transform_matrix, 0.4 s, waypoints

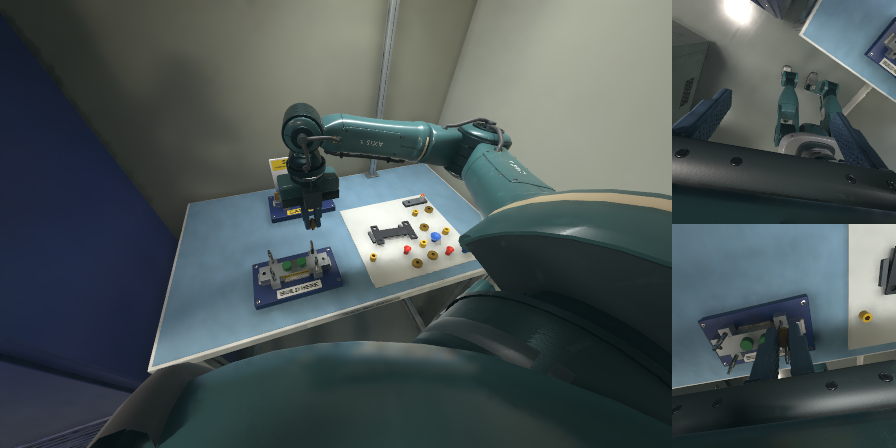R 418 -203 123, 0 0 -100, -30 -95 0, 12. L 300 217 337, 0 0 -100, 0 -100 0, 110. Base. Head -34 46. Camera 96 -46 479, 58 -40 -71, -57 -82 0
right matrix: 0.954 -0.300 0.000 0.418 -0.300 -0.954 0.000 -0.203 0.000 0.000 -1.000 0.123; gripper: 0.012
left matrix: 1.000 0.001 0.001 0.300 0.001 -1.000 0.000 0.217 0.001 0.000 -1.000 0.337; gripper: 0.110
base: 0.000 0.000 0.000
head: -0.601 0.795

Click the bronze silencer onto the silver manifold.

right matrix: 0.954 -0.300 -0.001 0.416 -0.300 -0.954 0.003 -0.090 -0.002 -0.003 -1.000 0.133; gripper: 0.000
left matrix: 1.000 0.001 0.001 0.300 0.001 -1.000 -0.001 0.217 0.001 0.001 -1.000 0.337
head: -0.599 0.794
